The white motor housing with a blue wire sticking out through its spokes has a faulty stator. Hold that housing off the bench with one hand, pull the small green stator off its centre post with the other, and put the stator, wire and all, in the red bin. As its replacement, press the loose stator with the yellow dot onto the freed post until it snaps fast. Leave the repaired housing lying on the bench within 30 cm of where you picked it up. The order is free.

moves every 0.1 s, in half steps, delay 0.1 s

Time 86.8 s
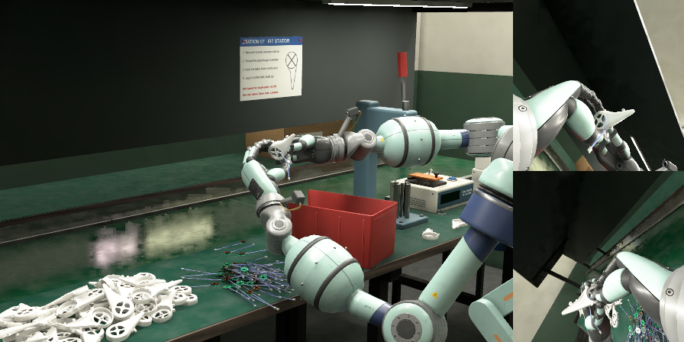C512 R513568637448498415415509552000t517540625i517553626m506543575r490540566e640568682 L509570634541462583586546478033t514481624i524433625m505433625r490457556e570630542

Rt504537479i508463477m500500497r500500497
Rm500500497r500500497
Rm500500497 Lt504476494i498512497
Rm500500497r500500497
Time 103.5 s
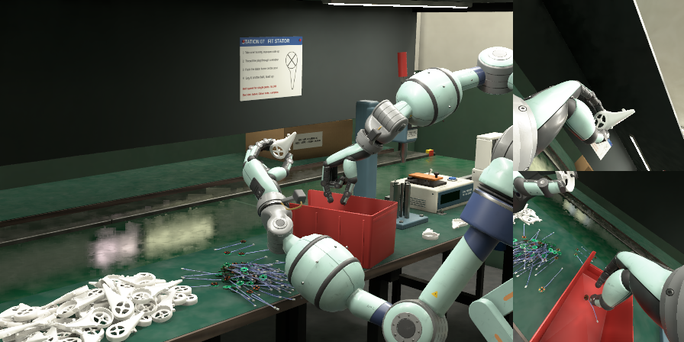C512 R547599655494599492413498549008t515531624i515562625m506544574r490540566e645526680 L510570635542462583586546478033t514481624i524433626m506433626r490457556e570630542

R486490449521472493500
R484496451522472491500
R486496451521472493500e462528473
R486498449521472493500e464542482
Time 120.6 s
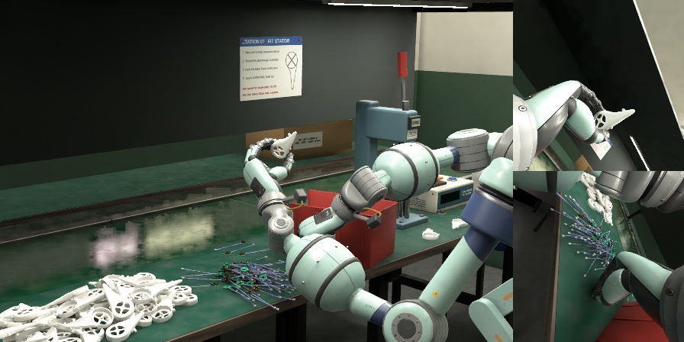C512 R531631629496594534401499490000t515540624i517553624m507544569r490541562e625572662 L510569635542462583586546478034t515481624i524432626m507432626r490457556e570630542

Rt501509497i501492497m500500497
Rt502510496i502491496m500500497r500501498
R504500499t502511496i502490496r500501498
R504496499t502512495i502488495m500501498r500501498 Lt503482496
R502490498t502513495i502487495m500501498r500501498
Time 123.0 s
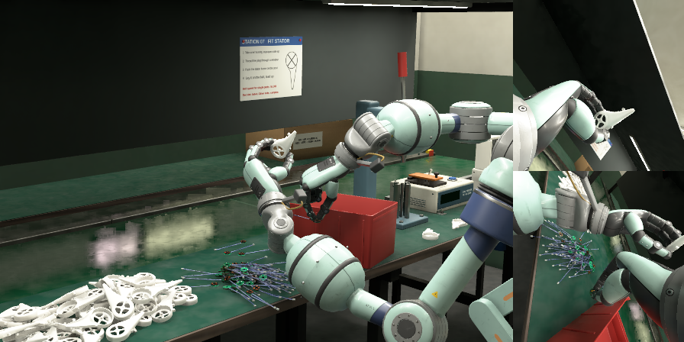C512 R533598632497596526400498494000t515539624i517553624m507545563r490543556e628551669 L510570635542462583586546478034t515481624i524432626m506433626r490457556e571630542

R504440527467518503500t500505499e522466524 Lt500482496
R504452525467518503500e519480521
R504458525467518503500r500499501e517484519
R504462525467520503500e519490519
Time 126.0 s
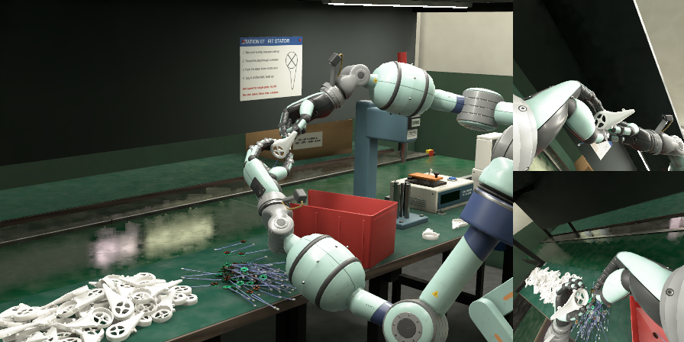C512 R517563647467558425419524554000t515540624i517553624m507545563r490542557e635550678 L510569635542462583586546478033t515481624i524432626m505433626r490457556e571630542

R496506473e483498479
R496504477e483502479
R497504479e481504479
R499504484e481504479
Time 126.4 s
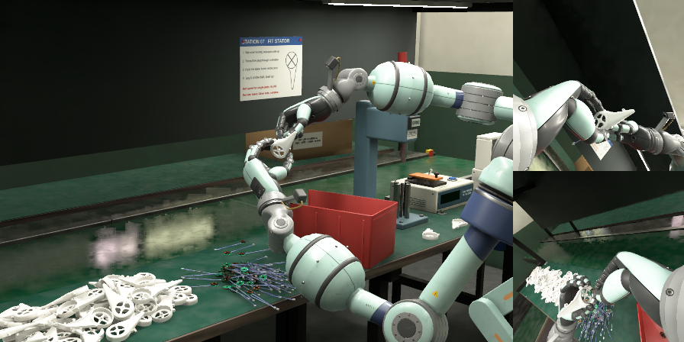C512 R515564642467558425419524554000t515540624i517553624m507545563r490542557e634546676 L510569635542462583586546478033t515481624i524432626m505433626r490457556e571630542

hold
hold
hold
hold
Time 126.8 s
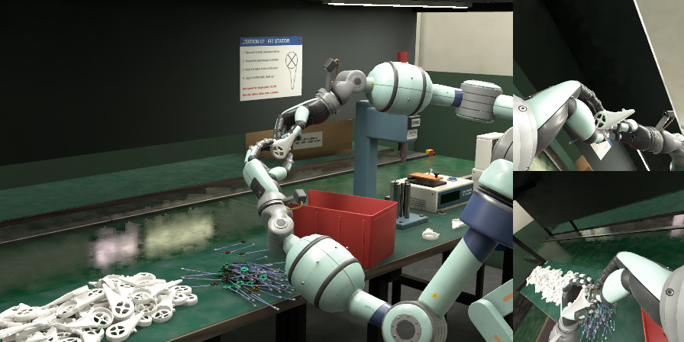C512 R514565640467558425419524554000t515540624i517553624m507545563r490542557e633545675 L510570635541462583586546478033t515481624i524432626m505433626r490457556e570630542

hold
hold
R505500495
R503500492e486504486
R503500492e486498486
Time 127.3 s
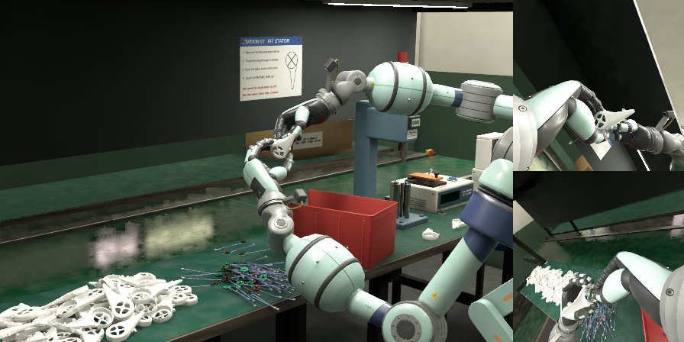C512 R514566640467558425419524554000t515540624i517553624m507545563r490542557e633545675 L510570635542462583586546478033t515481624i524432626m505433626r490457556e570630542

R501498492e490504486
R503500492e484508485
R503500492e484512485
hold
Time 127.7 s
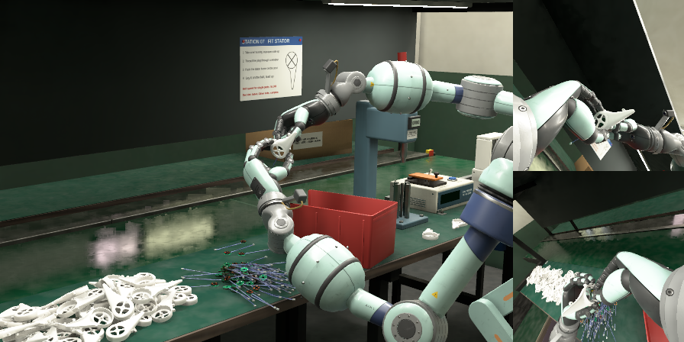C512 R514566639468558425419524554000t515540624i517553624m507545563r490542557e633543674 L510570635541462583586546478033t515481624i524432626m505433626r490457556e570630542

R503498494
hold
hold
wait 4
R503498494
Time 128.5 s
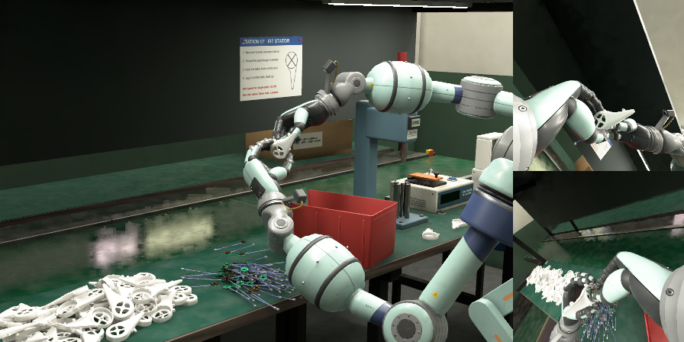C512 R514566638467558425419524554000t515540624i517553624m507545563r490542557e633543674 L510570635542462583586546478033t514481624i524432626m505433626r490457556e570630542

hold
R503500492
R503500492 Lm501509496
Rt501505498 Li499509498
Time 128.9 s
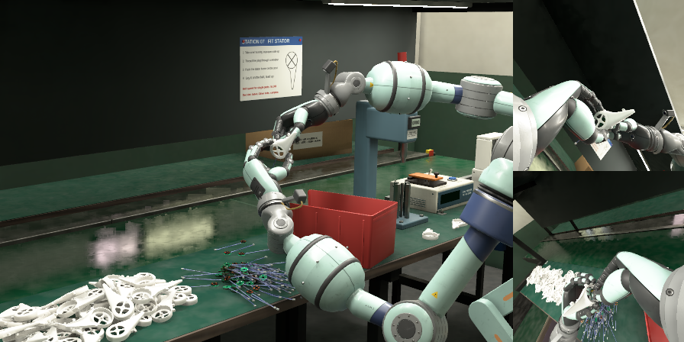C512 R513566638467558425419524554000t515540624i517553624m507545563r490542557e632543674 L510570635541462583586546478033t514481624i524432626m505433626r490457556e570630542

Rt501507497i501494498r500501499 Lt501479495i499510497m500511496
Rt501509496i501492497 Lt501477494i498511497m500512496
Rt501511496i501490496 Lt502476494i498512497
Rt502513495i502488495
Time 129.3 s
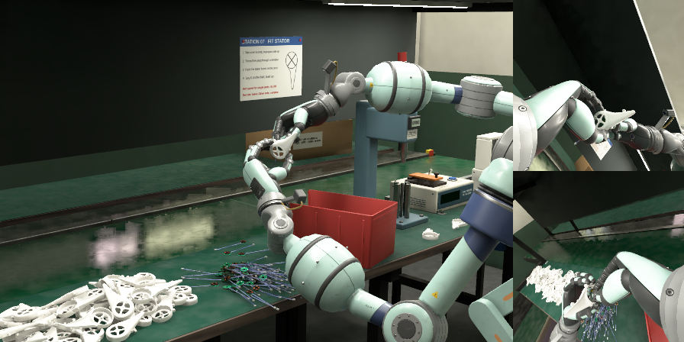C512 R513566638467558425419524554000t515540623i517553624m507545563r490543556e632543673 L510570635541462583586546478033t514481624i524433625m507433625r490457556e570630542

Rt502514495i502487495 Lm499512495
hold
hold
hold
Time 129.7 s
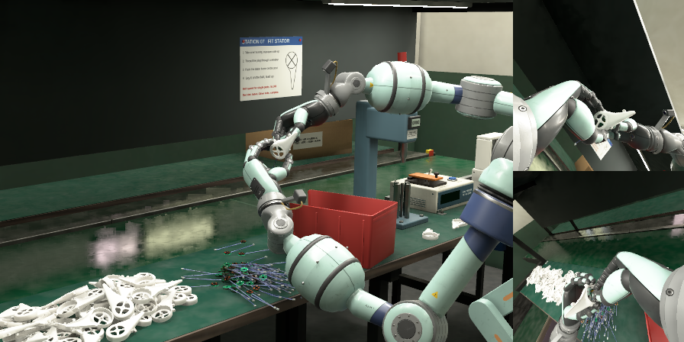C512 R513566638467558425419524554000t515540624i516553625m507545563r490543556e632543673 L510570635541462583586546478033t514481624i524433626m506433625r490457556e570630542

R507498497
R506498499
Rt502511496i502489496 Lt503479495i498510497m500510496
R504500499t501506498i501494498m500500499 Lt503483497i498508498m500508498
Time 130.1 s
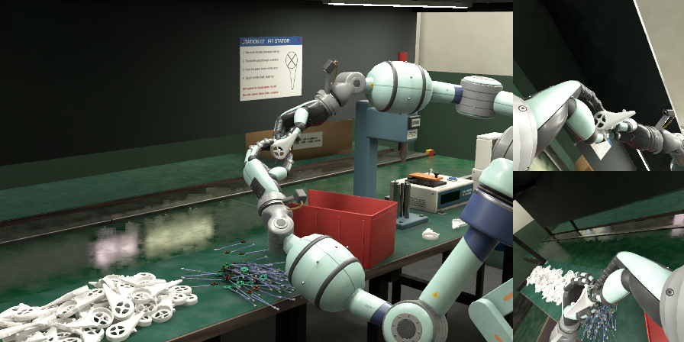C512 R514566638467558425419524554000t515540624i516553625m507545563r490543556e633543674 L510570635542462583586546478033t514481624i524433626m506433625r490457556e570630542

R505500497t501504498i501496498
R503500494m499500500 Li499508498
Rm500500501 Lt501482496
R503498494
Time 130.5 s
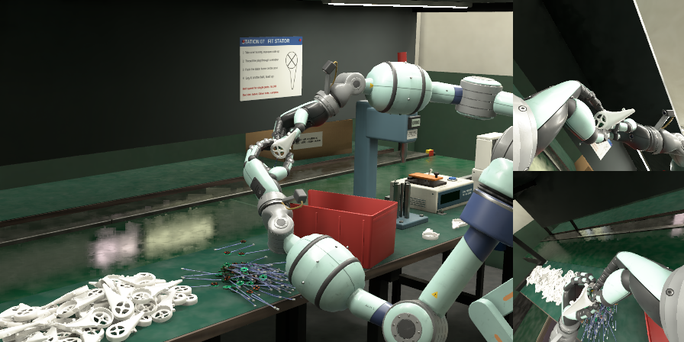C512 R513567638468558425419524554000t515539623i517553624m506545563r490543556e632543674 L510570635542462583586546478034t515481624i523432626m506433625r490457556e570630542

hold
hold
hold
hold
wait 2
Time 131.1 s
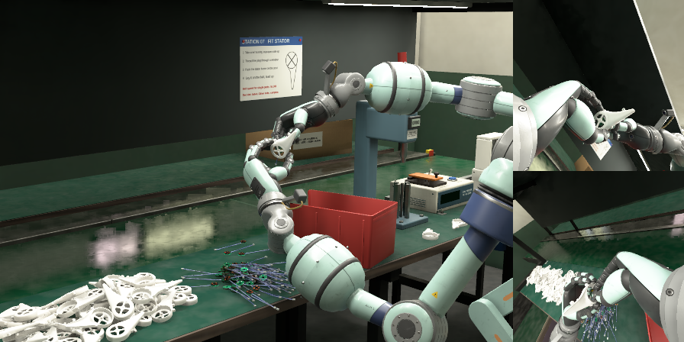C512 R513567638467558425419524554000t515539623i517553624m507545563r490543556e632543673 L510570635542462583586546478034t515481624i523432626m506433626r490457556e570630542

Lt500481496i499510497m500510496
hold
Lt501480495
hold
R505498497
hold
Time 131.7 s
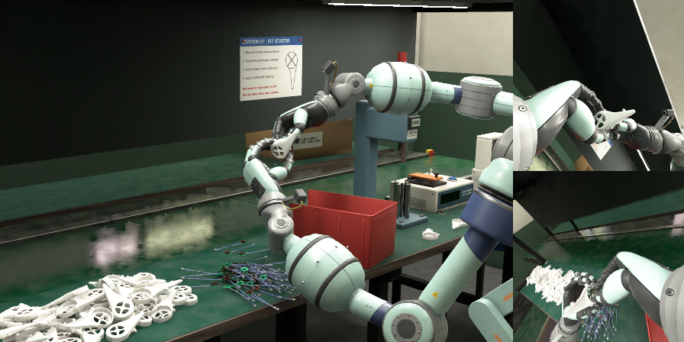C512 R513567638467558425419524554000t515539623i517553624m507545563r490543556e632543673 L510570635542462583586546478033t515481624i524433625m506433625r490457556e570630542

hold
R503500494
R503500492
R504500490
R502500490
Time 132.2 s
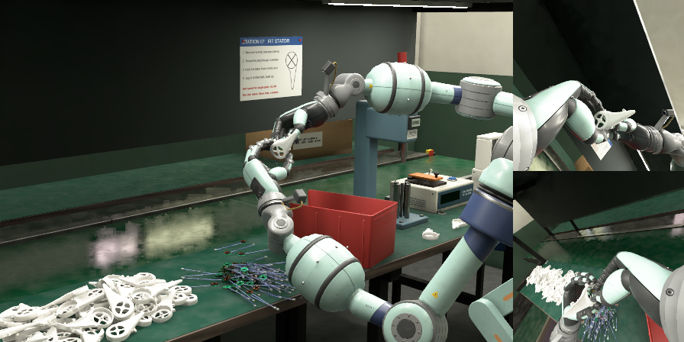C512 R513567637467558425419524554000t515539623i517553624m507545563r490543556e632543673 L510570635541462583586546478033t514481624i524433625m506433625r490457556e570630542

R502500490t501506498i501494498 Lt502477495i498511497m500510496
R502502488t501508497i501493497 Lt502474494i498512497m500512496
Rt501510497i501491497 Lt503472492i498513496m500513495
Rt502512496i502490496m500500499
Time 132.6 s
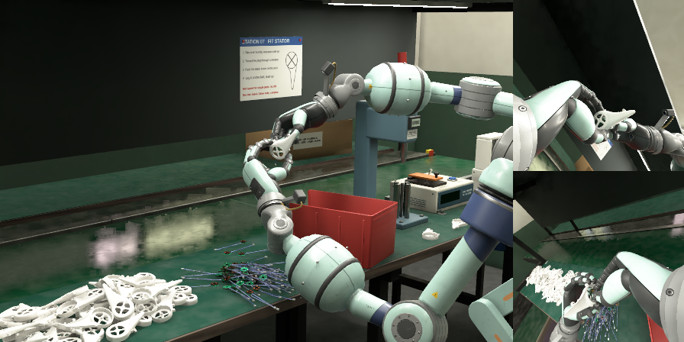C512 R513567637467558425419524554000t515539623i517553624m507545563r490543556e632543673 L509570635541462583586546478033t514481624i524433625m506433625r490457556e570630542

R504500490t502513495i502488495
Rt502514495i502487495
hold
hold
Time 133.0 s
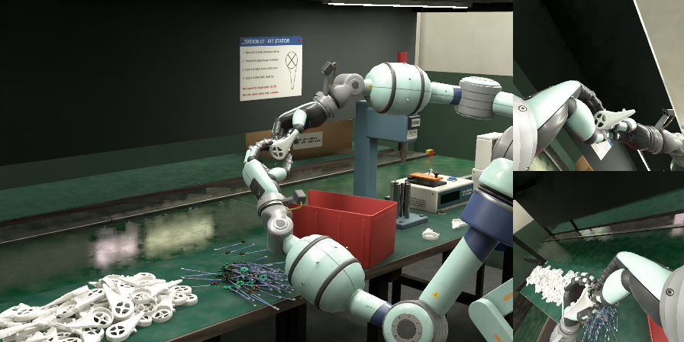C512 R513567637467558425419524554000t515540623i517553625m507545562r490543556e632543673 L509570635541462583586546478033t515480624i524433625m506433625r490457556e570630542

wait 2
R504502488
R502502486
R500502486
R501504484
hold
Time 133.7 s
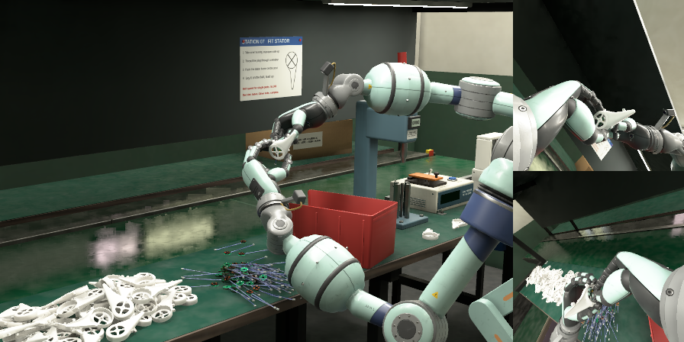C512 R512567637467558426419524554000t515539623i517553625m507545562r490543556e631543672 L509570634541462583586546478033t515480624i524433625m506433625r490457556e570630542

R501504482
R501504482
hold
hold
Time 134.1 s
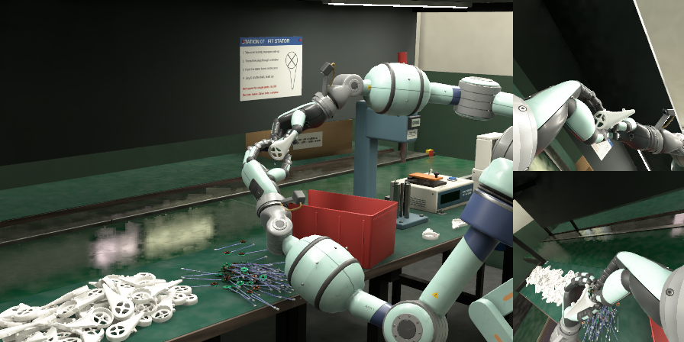C512 R512567636467558426419524554000t514539623i517553625m507545562r490543556e631543672 L509570634541462583586546478033t515480624i524433625m506433625r490457556e570630542

R501504482
R501506480
R501506480
hold
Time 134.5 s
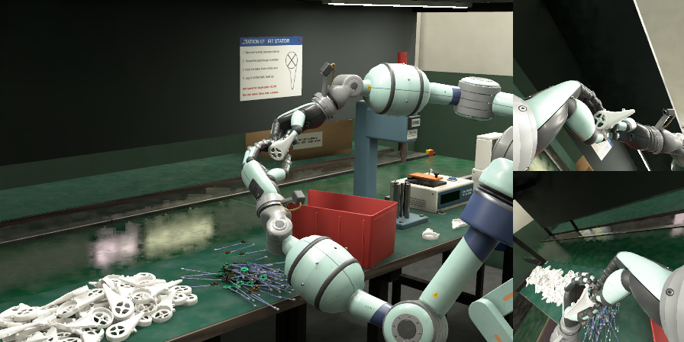C512 R512567636467558426419524554000t514539623i517553625m507545562r490543556e631543672 L509570634541462583586546478033t515480624i524433625m506433625r490457556e570630542

hold
R506502487
R507500493
R509498497 Lt504472493
R510496500
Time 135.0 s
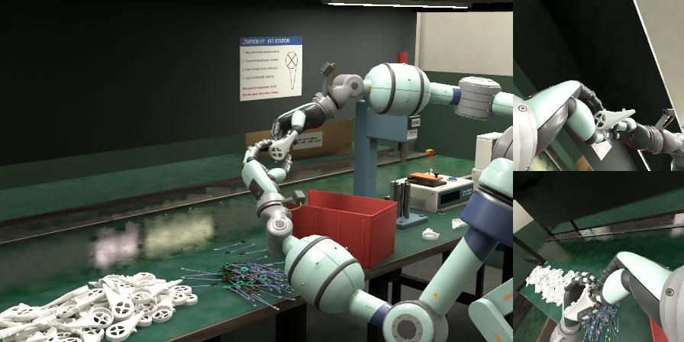C512 R512567637467558426419524554000t514539623i517552625m507545562r490543556e631543672 L509570634541462583586546478033t515480624i524433625m506433625r490457556e570630542

R510496502
R510496504
R508496501t502512496i502490496 Lt502479496i498510498m500509497
Rt501506498i501495498 Lt502480496
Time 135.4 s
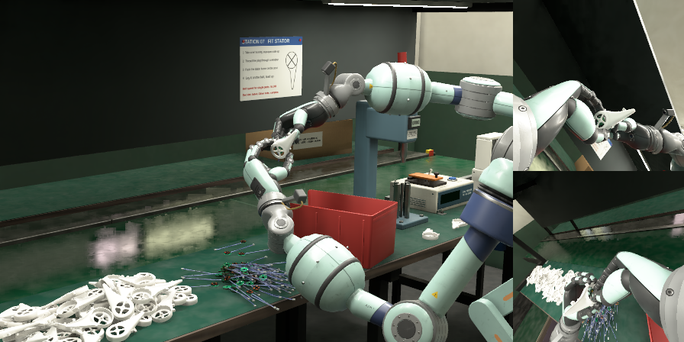C512 R513567637467558425419524554000t515540623i517553625m507545562r490543556e632543673 L510570635542462583586546478033t516481624i524433625m507433625r490457556e570630542

Rt501504498i501497498
Rm500500501
hold
Rt500505499
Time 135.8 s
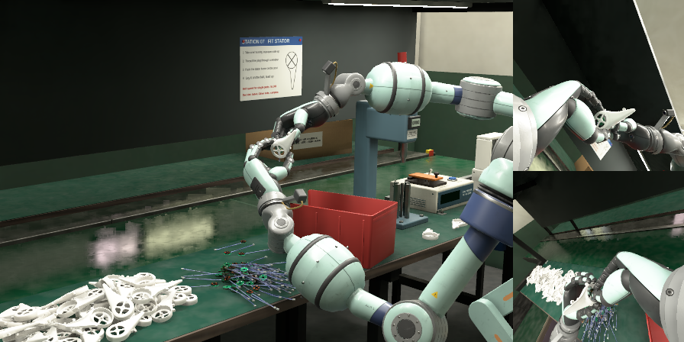C512 R513567638468558425419524554000t515539623i517553624m507545563r490543556e632543673 L510569635542462583586546478033t516481624i524432626m507433625r490457556e570630542

hold
hold
Rt500503499i500497499m500500501r500499501
Rt500499500i499501500m500500502r500498504 Lt500480495
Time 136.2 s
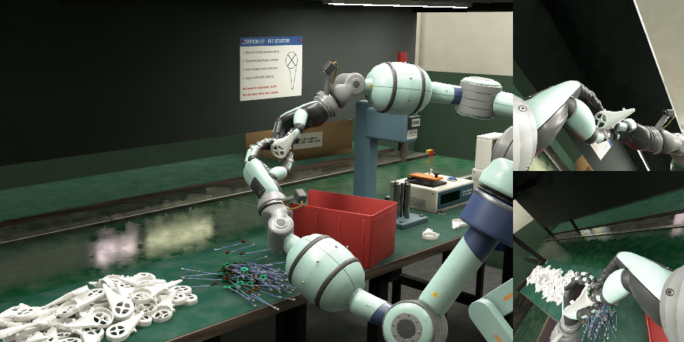C512 R513567638468558425419524554000t515540624i517554624m507545564r490543556e632543673 L510569635542462583586546478033t516481624i524432626m507433625r490457556e570630542

Rt500495501i499505501m499500506r500497507
Rt500494501i499507501m499499509r500499505
Rr500499506
Rt500497500
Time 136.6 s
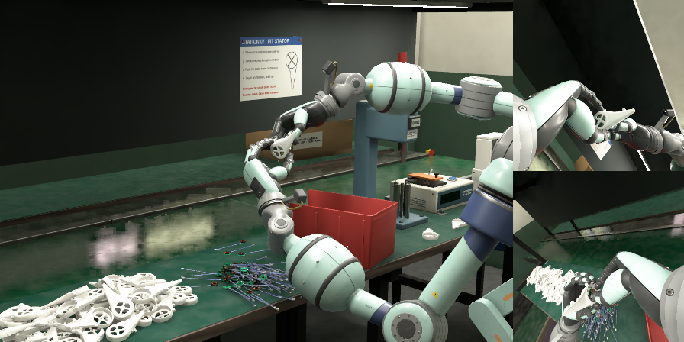C512 R513567638467558425419524554001t515535624i516559625m506544572r490541563e632543673 L510570635541462583586546478033t515481624i524433626m507433625r490457556e570630542

Rm500500502
Rt500498500
Ri500502501
Ri499502501
Ri499503501
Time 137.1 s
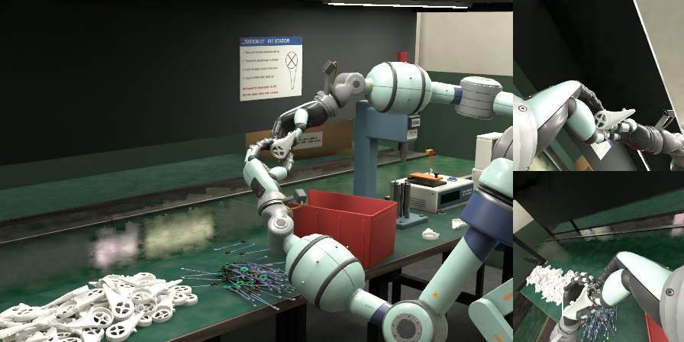C512 R513567638467558425419524554002t515534624i516559625m506544574r490540566e632543673 L510570635541462583586546478033t515481624i524433626m507433625r490457556e570630542

R506496499t500498501 L501500494
R510494504 L498502488
R512492512 L490506476498500502500
R513490516t500501500i500499500 L483512467495502507500
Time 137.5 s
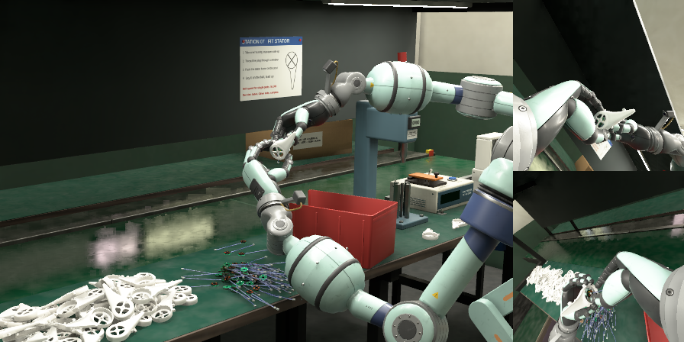C512 R514566639467558425419524554006t515532625i515562626m506544574r490540566e633543674 L509570633542463583586546478033t515481624i524433626m507433625r490457556e571630542

R515490519 L478514464491506515500
R515490517 L477514468486510522500
R514490514 L477512470483512528500
R512490510 L478510472481512529500
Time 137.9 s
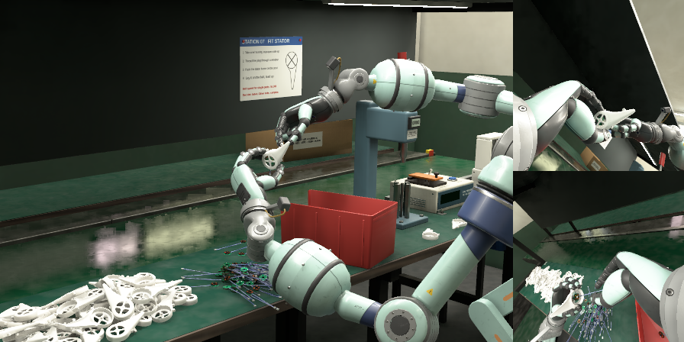C512 R516564644467558425419524554004t515533625i515561626m506544574r490540566e636543677 L504575626552478583576556467033t515481624i524433626m507433625r490457556e563625536

R511492508 L480510474481510529500
R509494508 L480510474481512529500
R509494508 L480510476481512529500e443442503
R509494508 L482508477481512529500
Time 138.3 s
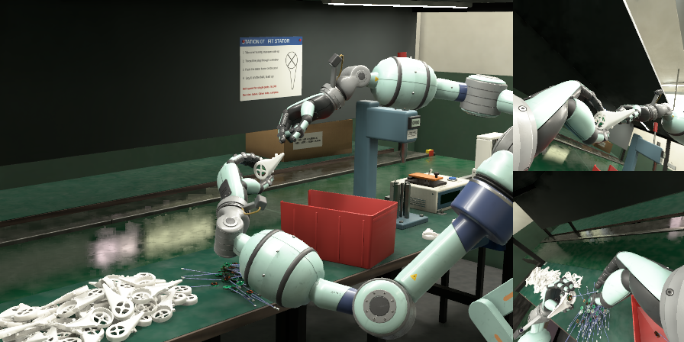C512 R517563646467558425419524554004t515533625i515561626m506544574r490540566e637542678 L500578621560499580561564454033t515481624i524433626m507433625r490457556e555618533

R509494506 L482508475481510529500t501479495
R511494506 L482510477481510529500t501480496i499510497m499509497
R511494506 L482510477481512529500
R509494506 L484510477481512529500
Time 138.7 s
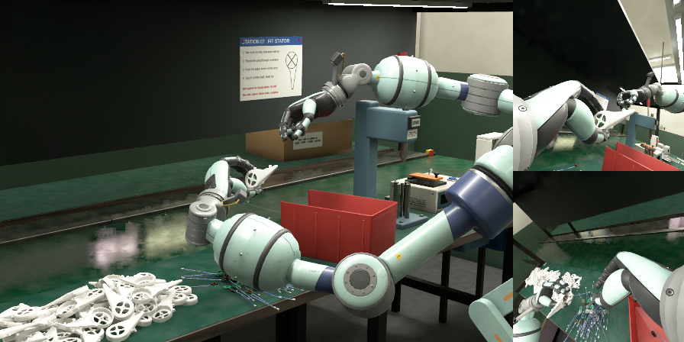C512 R519562648467558425419524554004t515533625i515561626m506544574r490540566e638542679 L495581616564524573542568440033t515481624i524433626m506433625r490457556e546607531

R509494508 L484510475481512531500
R509494508 L486510475481512529500
R509494506 L486508477483510530500
R509494506 L486510477483510530500
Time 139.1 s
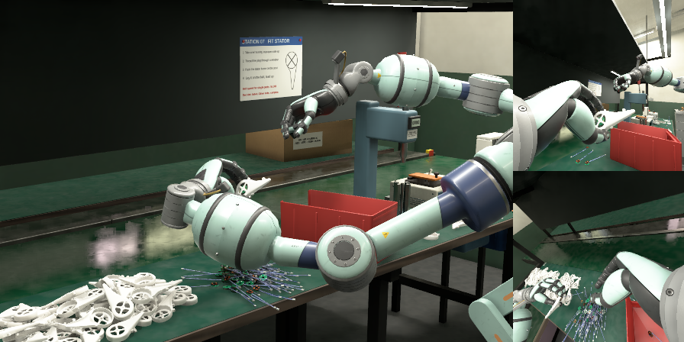C512 R520561650467558425419524554004t515533625i515561626m506544574r490540566e639542681 L491585610562550560519565426033t515481624i524433625m506433625r490457556e538593534

R509494506 L488510478481512529500
R509494506 L488510478481512529500
R509494506 L488510476481510529500
R511494508 L490510476481510529500
